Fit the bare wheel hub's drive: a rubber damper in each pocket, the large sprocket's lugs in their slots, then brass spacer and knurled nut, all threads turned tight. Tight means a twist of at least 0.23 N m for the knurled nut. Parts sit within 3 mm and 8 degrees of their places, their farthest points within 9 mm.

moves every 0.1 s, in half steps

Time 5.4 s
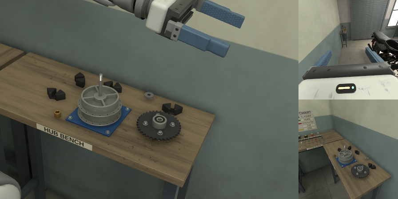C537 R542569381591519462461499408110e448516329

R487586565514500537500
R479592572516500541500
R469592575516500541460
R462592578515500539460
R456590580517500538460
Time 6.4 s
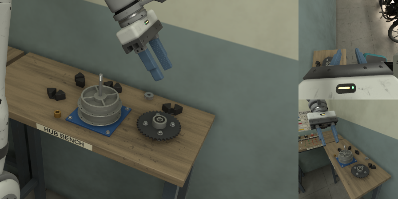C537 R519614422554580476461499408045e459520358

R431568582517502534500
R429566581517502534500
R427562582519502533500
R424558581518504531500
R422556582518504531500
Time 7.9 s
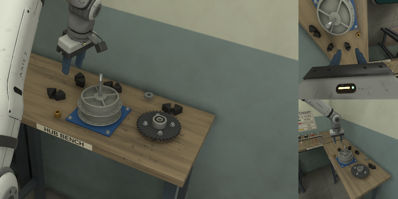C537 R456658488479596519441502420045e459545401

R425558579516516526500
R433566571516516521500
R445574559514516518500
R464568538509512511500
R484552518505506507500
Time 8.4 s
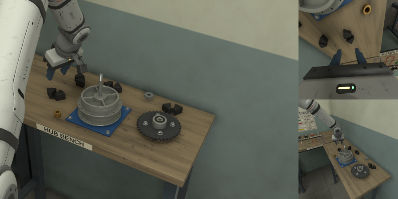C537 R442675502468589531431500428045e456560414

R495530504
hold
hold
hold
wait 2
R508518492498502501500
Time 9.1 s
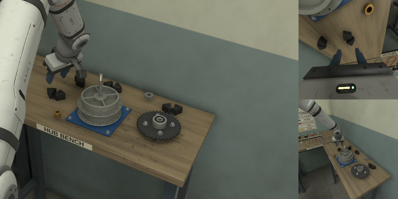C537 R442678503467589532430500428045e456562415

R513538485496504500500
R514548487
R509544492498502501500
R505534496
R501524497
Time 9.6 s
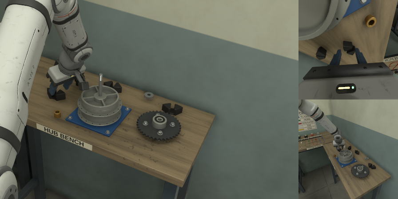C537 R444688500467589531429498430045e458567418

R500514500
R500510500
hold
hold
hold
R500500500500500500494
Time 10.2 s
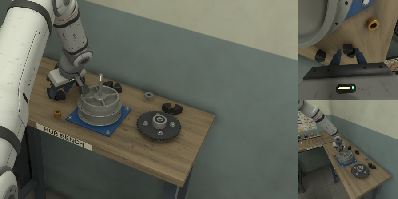C537 R444691500467589531429498430045e458569419

hold
hold
hold
R500498500500500500494
hold
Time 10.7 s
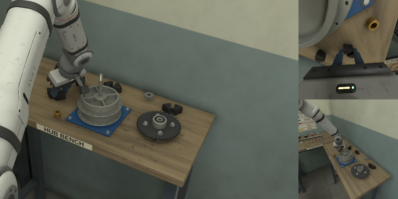C537 R445691500467589531429498430033e458569419

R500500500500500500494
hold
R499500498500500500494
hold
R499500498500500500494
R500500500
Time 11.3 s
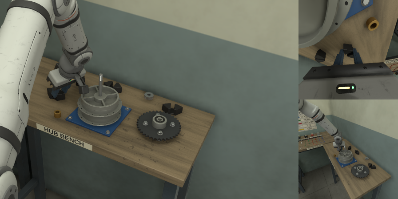C537 R444691500467589531429498430029e458569419

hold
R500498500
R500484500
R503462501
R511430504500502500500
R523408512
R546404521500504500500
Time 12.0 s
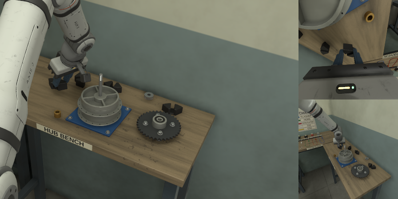C537 R447678501468589531428498431031e458562415

R571414528500506500494
R595436528500508500500
R610458517500508500500
R614474492500506500500
R612482466500506500494
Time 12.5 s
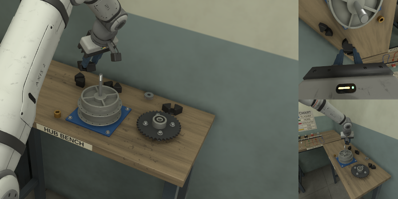C537 R472663506469589533424498435029e470559411

R598490444
R579504435500504500500
R546516450
R519522470
R503516488
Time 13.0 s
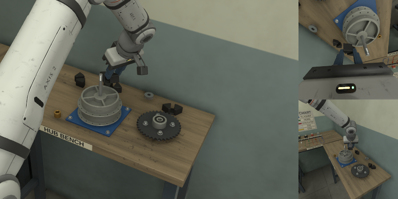C537 R489664493470589534422498437029e479554405

hold
hold
hold
R500496500503500503500
R501494502510500507500
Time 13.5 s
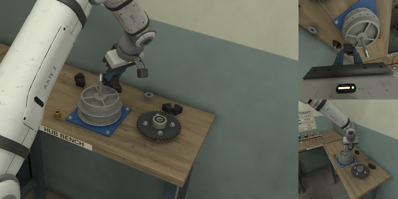C537 R489664493469588536422498437029e479554404

R501494502516500512500
R499496503521500517500
R499500503517500514500
R501504502511500510500
R500502500507500506500
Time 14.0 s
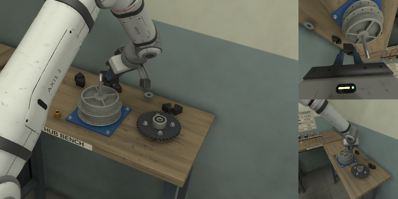C537 R489665493460579547422498437029e483555403

hold
hold
hold
hold
R498502496
R497504493
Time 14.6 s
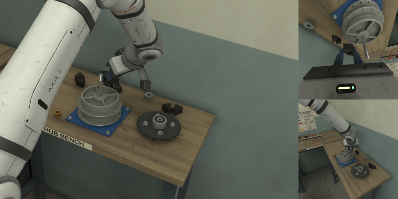C537 R489664493460578548422498437029e483555403

R496506491
R496506491
R496506491
R496506491
R496506491
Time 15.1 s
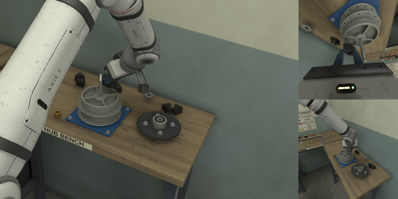C537 R488666491460578548422498437029e483555403

R497506493
R498508495
R498508495
R498508495
R498506496
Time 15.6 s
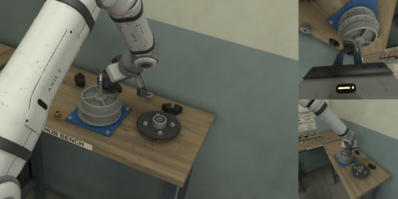C537 R487669489460578548422498437029e483555403

R499506498
R500508500
R500510500
R500510500
R500510500
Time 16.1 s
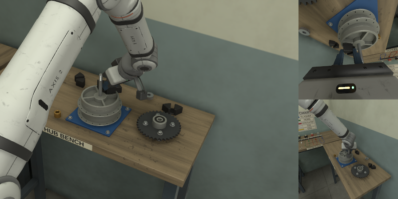C537 R487671489460578548422498437029e484556404

R500510500
R500512500
R500514500
R498514501
R500514500
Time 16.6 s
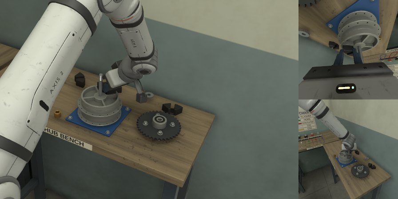C537 R487673489459578548422498437029e484558405

R500514500
hold
hold
R500504500499500498510
R500500500499500498508
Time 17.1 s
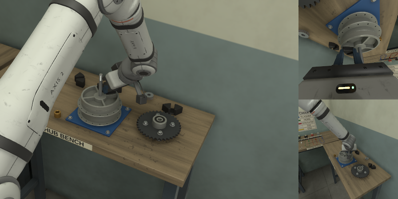C537 R487674489460578548422498437031e484558405

hold
hold
hold
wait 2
R500488500
R501478502500502500500
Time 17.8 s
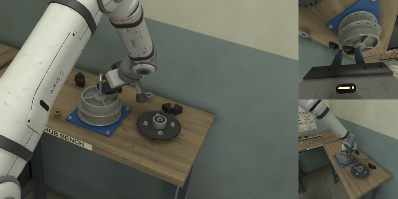C537 R487673489460578548422499437037e484558405

R505470515497510497500
R510470533493518494500
R510480548488528492500
R511492554483536492500
R512500552483538492500
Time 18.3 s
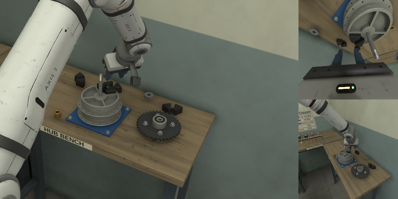C537 R490668500476585547410498457037e479556406

R510504544486536493500
R507504536484536494500
R506506534485534496500
R506506534485534496500
R508510534483536496500
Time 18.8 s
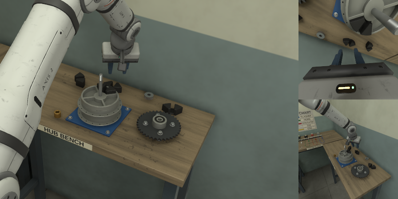C537 R492670510494592539401499487037e474562412

R507516536482540499500
R508526538480546500500
R508546534478548501500
R505560526479546503500
R504556514486532502500
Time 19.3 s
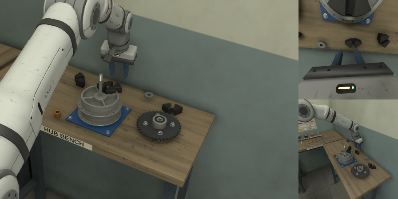C537 R493681518505598521403499526037e471581422

R502540504492516501500
R499520498498506501500
hold
hold
hold
hold
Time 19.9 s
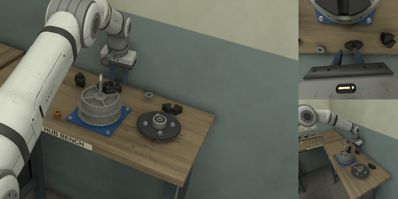C537 R493685518505598519405499530037e471587425

R500516500500500500496
R500530500
R500532500
R500520500
R499514498
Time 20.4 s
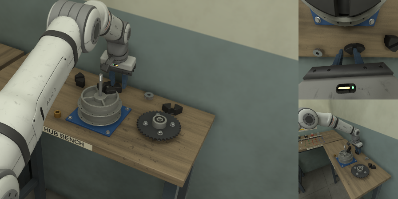C537 R493690518505598519405499530033e471591426

R500510500
R500506500
hold
hold
hold
R500500500500500500494
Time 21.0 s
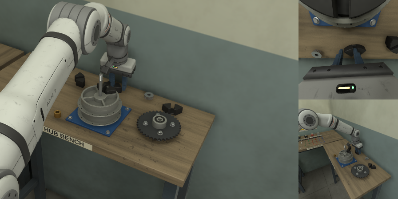C537 R493692518505598519405499530033e471592426

hold
hold
R500500500500500500494
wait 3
R500500500500500500494
hold
hold
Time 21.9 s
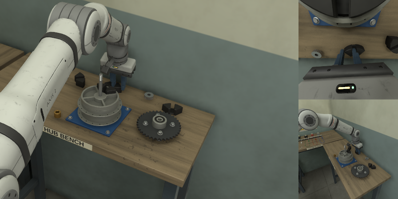C537 R493692518505598519405499530026e471592426

R499484498
R497466497
R485436496
R468418488500502500500
R447412478500504500500
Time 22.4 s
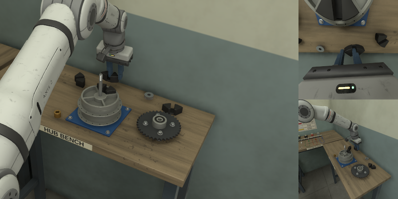C537 R489678516506598519405499531026e469582423

R428420466500504500500
R416436454500506500500
R415450441498506501500
R423460424498506501500
R440466413498506501500
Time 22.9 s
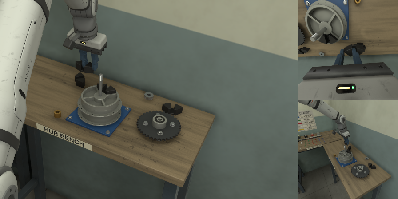C537 R468663501507598519407500536026e458558413

R471472399498506501500
R506476393
R537486394500504500500
R556498404500506500500
R562522427
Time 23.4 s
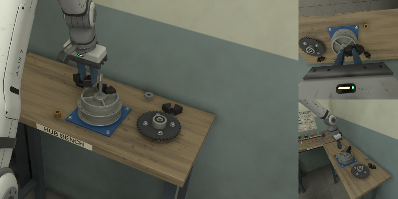C537 R474660474508598519408499540026e458540396

R558542453498502501500
R539546479
R518534496
R505516502
hold
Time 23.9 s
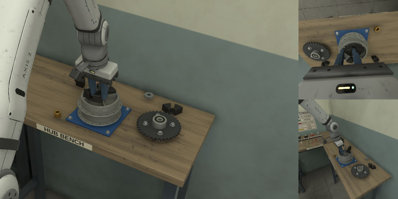C537 R481668470507598518409499541026e463542397

R500500500
R498498501500502500500
hold
R500500500
hold
R501502502
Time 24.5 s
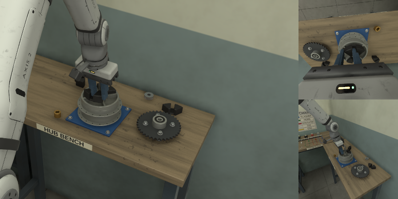C537 R481668471508598518409499541026e463542398

R502504504
R502508504
R502508504
R501506502
R500506500
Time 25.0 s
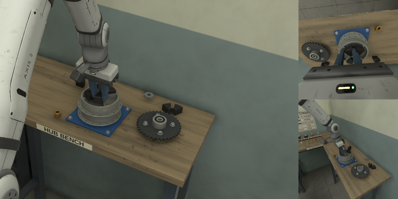C537 R482670471508598518409499541026e464544399

R500508500
R500510500
R500512500
R500512500
R500512500
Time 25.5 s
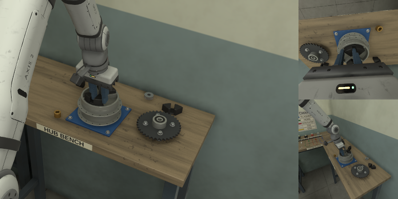C537 R481672472507598518409499541026e464545400

R502514499
R502518499
R502520499
R502520499
R502520499
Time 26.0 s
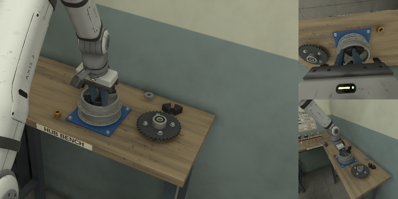C537 R481675472507598519409499541026e465546402

hold
hold
R502506499497500499510
R502502499497500499507
R502498499
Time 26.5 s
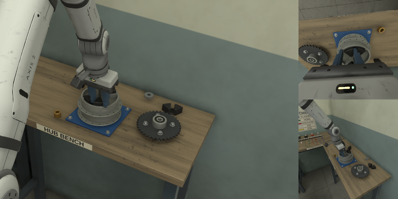C537 R482676471507598517409499541033e465547402

hold
hold
hold
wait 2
R500490500
R503480501500498500500
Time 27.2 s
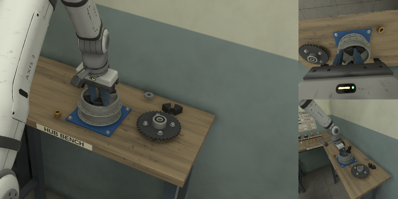C537 R482675471508598517409500541033e464546401

R514470503501490497500
R528468505503480492500
R548476514503462486500
R561488524502448480500
R562496527500442476500
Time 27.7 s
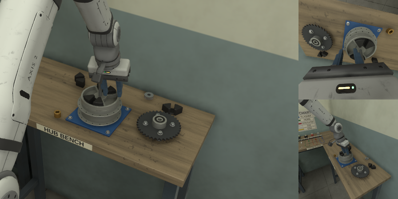C537 R493669475512597523401510511033e467544399

R559498525501442473500
R552498523498440470500
R549500522495440469500
R547502523495442467500
R548502520492444466500
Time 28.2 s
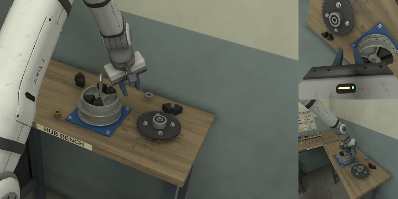C537 R506669481524593529416535458033e472548401

R546500519488444464500
R546500519486444463500
R546500519484446463500
R546500519482448464500
R546502519479448461500
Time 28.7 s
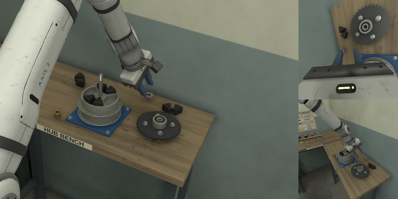C537 R518669487538587532462546420033e474552404

R546502521476448460500
R547506519472450462500
R550510520471452463500
R550518520469454463500
R550524520466456462500
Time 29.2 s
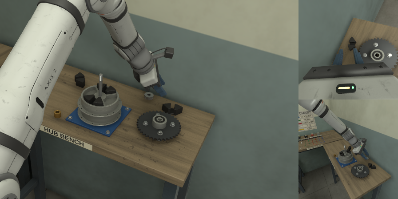C537 R530672491551581531512529405033e477560410

R545538518466460467500
R534550513470466472500
R521546508479478481500
R508534503489488490500
R500516500
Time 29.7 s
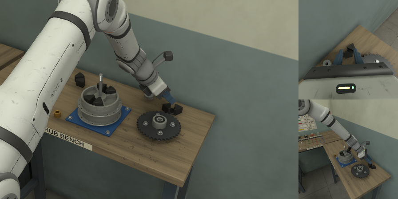C537 R538683494560575527541500409033e480572416

hold
hold
R500498500500500500500
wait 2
R500516500500502500512
R500532500
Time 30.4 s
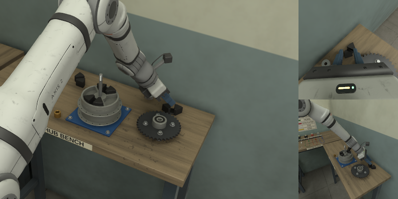C537 R538685494560575527540500408035e480574417

R498532501
R500522500
R500514500
R500512500
hold
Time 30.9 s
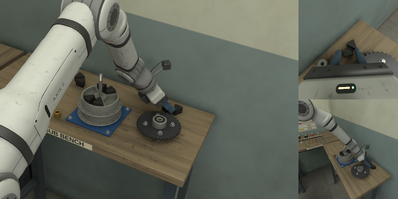C537 R538691495560575527540500408045e481578419

hold
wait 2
R500500500500500500494
hold
hold
R499500498500500500494
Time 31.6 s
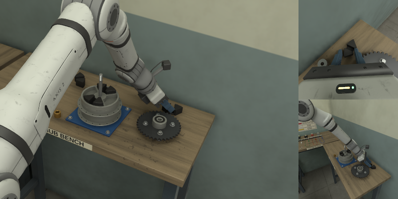C537 R538691495560575527540500408034e481578419

hold
R500498500500500500494
hold
R500500500500500500494
hold
R500500500500500500494
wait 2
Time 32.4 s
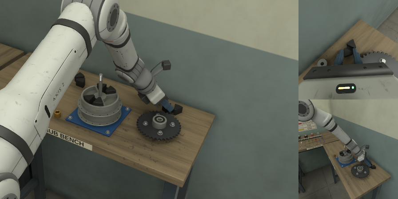C537 R538691495560575527540500408029e481579419

R500484500503504501500
R499466498509510505500
R495446498519524514500
R490436498527536521500
R486434497532546528500
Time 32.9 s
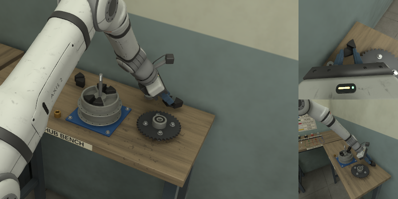C537 R537681495558577527524515404029e480571415

R482440495534550533500
R478448494535552535500
R474454496533552536500
R471460498531552537500
R468464497531552537500
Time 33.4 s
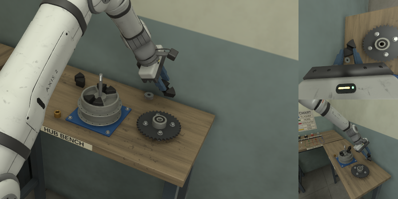C537 R531669494546585527475541412029e478560409

R465470496530552539500
R463472496528552540500
R462474497527554541500
R459478496525554542500
R459480496523554542500
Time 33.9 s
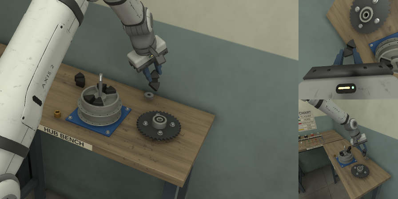C537 R521660493527591532420540455029e477552403

R461482495521554543500
R462482497521556543500
R459486496519556544500
R459486496517554545500
R459488496516554546500
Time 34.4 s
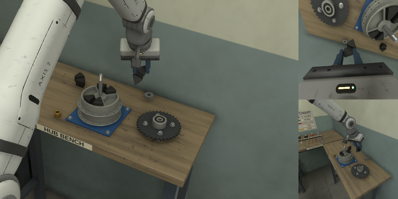C537 R510656492509592539400506508029e477547399

R462486497513556545500
R460486498511556545500
R460488498511554545500
R460488498511554545500
R462488497509554546500
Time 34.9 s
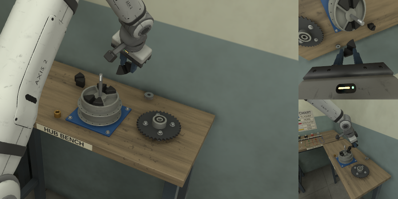C537 R500653491494587548423465554029e475543395

R462486497507554545500
R462486497505554546500
R459488496505554546500
R462488497505552546500
R462488497503552547500
